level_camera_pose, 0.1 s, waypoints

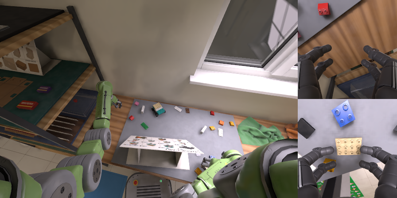R 388 833 82, -3 100 -4, 81 0 -59, 52, tips 18 -34 133, 18 34 133, -18 34 133, -18 -34 133. L -274 742 479, -3 100 3, -71 0 -71, 70, tips 19 43 145, 18 -43 145, -18 -42 145, -18 42 145. Base. Camera 875, 0 79 61, 100 0 0
R597708270497600496581500441052t500500500i500500500m500500500r500500500 L431686370497600503429500429070t500500500i500500500m500500500r500500500 B500500500

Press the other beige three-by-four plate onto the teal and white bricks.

R597709270497600496581500441052i500499499m500501500r500501499 L431686370498600503429501429070m500501500
